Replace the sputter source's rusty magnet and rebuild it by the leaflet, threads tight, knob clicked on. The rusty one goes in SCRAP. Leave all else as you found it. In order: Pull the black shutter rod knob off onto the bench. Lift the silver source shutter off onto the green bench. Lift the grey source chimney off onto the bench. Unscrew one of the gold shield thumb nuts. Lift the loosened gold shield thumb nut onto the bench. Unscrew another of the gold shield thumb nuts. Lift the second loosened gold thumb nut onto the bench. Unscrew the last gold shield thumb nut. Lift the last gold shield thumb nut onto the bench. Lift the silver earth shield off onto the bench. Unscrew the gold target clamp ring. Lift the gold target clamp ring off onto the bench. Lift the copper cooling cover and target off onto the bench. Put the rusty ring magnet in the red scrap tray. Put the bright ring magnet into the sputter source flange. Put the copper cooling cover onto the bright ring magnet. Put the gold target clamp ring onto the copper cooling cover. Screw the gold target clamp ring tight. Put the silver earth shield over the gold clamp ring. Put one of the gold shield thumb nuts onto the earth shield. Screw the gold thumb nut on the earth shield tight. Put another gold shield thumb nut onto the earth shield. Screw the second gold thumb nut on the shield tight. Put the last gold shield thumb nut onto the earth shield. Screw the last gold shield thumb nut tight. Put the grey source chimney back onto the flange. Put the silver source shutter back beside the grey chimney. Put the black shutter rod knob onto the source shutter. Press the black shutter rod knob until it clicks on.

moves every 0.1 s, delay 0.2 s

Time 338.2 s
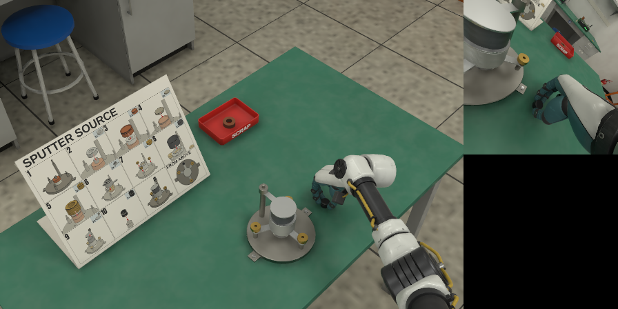C547 R561784475500600500431500573016t515529625i524560626m506561626r490540566l479539560e582719381

Rt501513497m500494498
R500497498i499495498r500500497l501500497
Rr500500497
Rm499493497l501501498
R500496498r500500497l500500498
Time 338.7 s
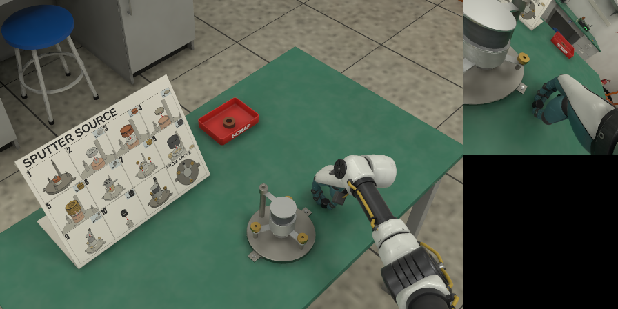C547 R561784475500600500431500573014t515531624i524559626m507561626r491540563l479539557e582719381

R500487498
R499475497r499500497l500500498
R495463496i499494498r499501498l500501498
R487456494t501512496
R473458492t501513496r500501499l500501499
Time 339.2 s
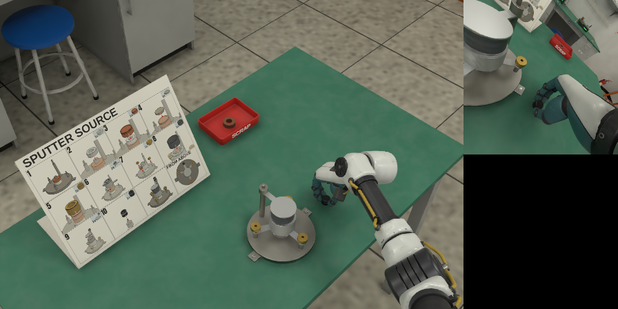C547 R561779475500600500431500573013t515531625i524559625m506560626r490540559l479540553e585720380

R460464489t501514496m500492497r500501499l500501499
R453468487i499494498r500501499
R453469487t501514496r500501499l500501499
R453470488r500502499
R454470488
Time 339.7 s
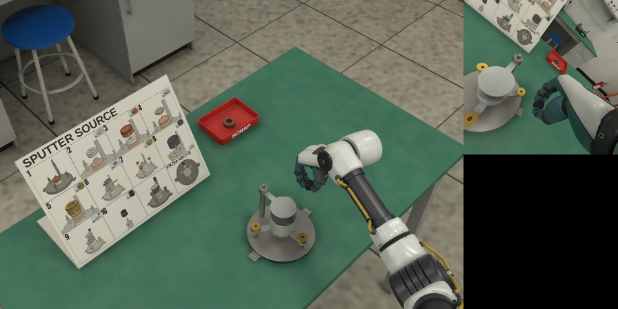C547 R546760471500600500431500573013t515532624i524558625m506561626r490541557l478541552e585722378

R457472488t500510497i499496499m500494497
R461477489
R474490492
R487502495
R497505498
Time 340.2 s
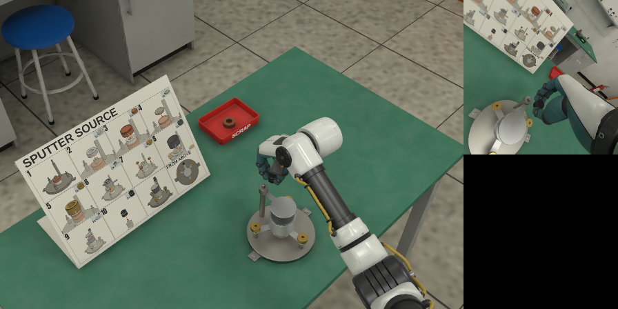C547 R523747466500600500431500573013t515531624i524559625m506561625r490543556l478542551e568723379

hold
hold
hold
hold
R500499497
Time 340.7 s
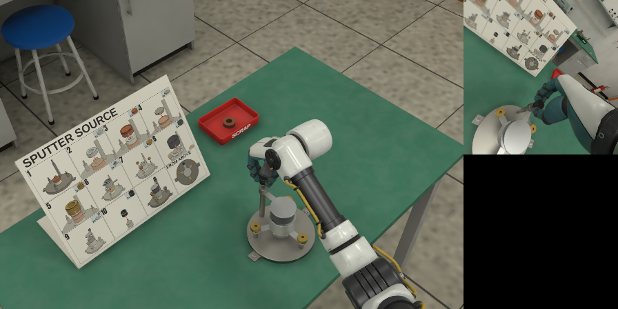C547 R519748465500600500431500573013t515531624i524559625m506561625r490543556l478542551e565724378

R500500496
R500502496
R500503498
R500503498
R500503498
